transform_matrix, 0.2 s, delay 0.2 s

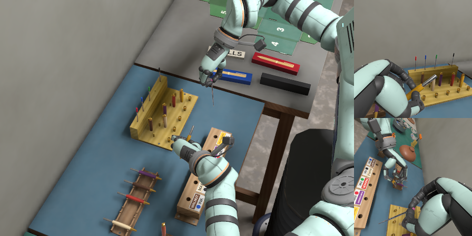R 439 -56 1086, -1 1 -100, 62 79 0, 0, tips 15 31 90, 16 44 92, 5 37 54. L 473 62 978, 6 -75 -65, -99 4 -15, 0, tips 14 -30 90, 16 -47 91, 6 -37 54. Base. Camera 319 777 1999, 15 -60 -78, -97 -24 0
right matrix: -0.788 0.615 -0.006 0.439 0.615 0.788 0.006 -0.056 0.009 0.001 -1.000 1.086; gripper: 0.000; thumb: 0.015 0.031 0.090; index: 0.016 0.044 0.092; middle: 0.005 0.037 0.054
left matrix: -0.139 -0.988 0.063 0.473 -0.656 0.044 -0.753 0.062 0.742 -0.146 -0.654 0.978; gripper: 0.000; thumb: 0.014 -0.030 0.090; index: 0.016 -0.047 0.091; middle: 0.006 -0.037 0.054
base: 0.000 0.000 0.000

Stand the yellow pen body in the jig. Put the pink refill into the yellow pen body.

right matrix: -0.789 0.615 -0.007 0.440 0.615 0.789 0.007 -0.056 0.010 0.001 -1.000 1.087; thumb: 0.016 0.035 0.088; index: 0.016 0.041 0.090; middle: 0.005 0.038 0.055
left matrix: -0.041 -0.999 -0.014 0.426 -0.240 0.023 -0.971 -0.011 0.970 -0.037 -0.241 0.974; thumb: 0.015 -0.033 0.088; index: 0.016 -0.045 0.090
